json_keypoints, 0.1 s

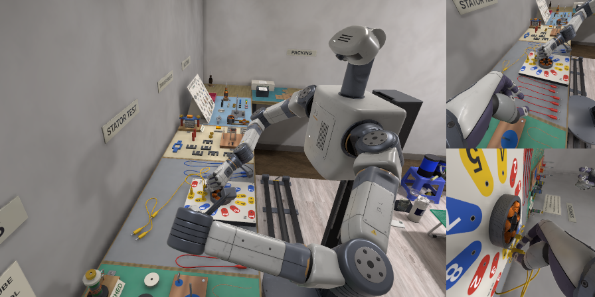R 523 -110 60, 81 -14 -57, 17 98 0, 1, tips 17 35 124, 16 58 126, 7 44 63, -10 43 57, -21 42 52. L 527 294 227, -43 -25 -87, -50 86 0, 8, tips 15 -30 125, 15 -63 125, 6 -43 74, -10 -40 66, -22 -39 60. Base. Camera 550 777 744, -9 -87 -48, -100 9 3
{"right": {"points": [426.0, -93.3, 129.3, 521.0, -120.2, 60.3, 524.6, -99.9, 60.4], "thumb": [16.8, 35.5, 124.2], "index": [15.8, 57.7, 125.5], "middle": [6.7, 44.5, 62.8], "ring": [-9.7, 43.3, 56.8], "little": [-21.4, 41.8, 51.6]}, "left": {"points": [578.4, 324.5, 331.3, 519.8, 306.1, 227.2, 533.9, 282.1, 227.3], "thumb": [14.7, -30.3, 124.7], "index": [15.2, -62.9, 125.4], "middle": [6.5, -43.5, 74.1], "ring": [-9.8, -40.2, 66.1], "little": [-21.6, -39.2, 59.7]}, "base": [0.0, 0.0, 0.000]}

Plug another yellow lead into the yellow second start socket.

{"right": {"points": [426.0, -93.6, 124.7, 521.1, -120.3, 55.8, 524.6, -100.2, 56.0], "thumb": [17.3, 43.2, 122.0], "index": [16.8, 50.1, 122.7], "middle": [6.6, 44.5, 62.9], "ring": [-9.8, 43.3, 56.7], "little": [-21.1, 41.8, 51.8]}, "left": {"points": [578.4, 324.6, 331.3, 519.7, 306.3, 227.2, 534.0, 281.9, 227.3], "thumb": [15.4, -30.2, 124.9], "index": [15.2, -63.9, 125.7], "middle": [6.4, -43.5, 74.5], "ring": [-9.9, -40.7, 65.7], "little": [-20.9, -39.2, 59.5]}, "base": [0.0, -0.1, 0.000]}
